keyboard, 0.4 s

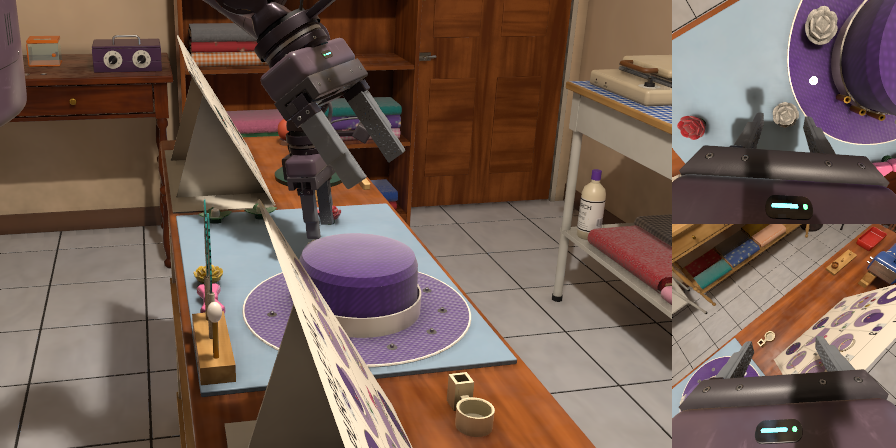R 39 232 781, 58 77 -28, -43 0 -90, 89. L -16 480 1248, 14 99 -4, -30 0 -96, 57. Base. Camera 546, 1 36 93, 100 -2 0

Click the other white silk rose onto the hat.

R> r1 L> d1 f18 s2
